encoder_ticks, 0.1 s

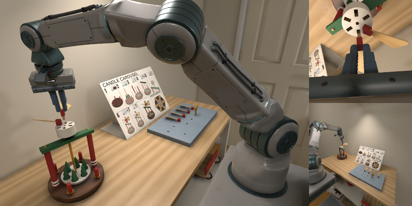R joints -54 42 -49 67 21 76 50, 622 254 288, 15 -14 -98, 63 78 -1, 9. Torso joints 545. Base. Camera 58 556 544, 51 -76 -40, -83 -56 -1
1434,2532,1494,2813,2290,2908,2619,9,545,0,0,2048

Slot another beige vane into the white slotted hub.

1434,2533,1495,2819,2291,2901,2618,0,545,0,0,2048
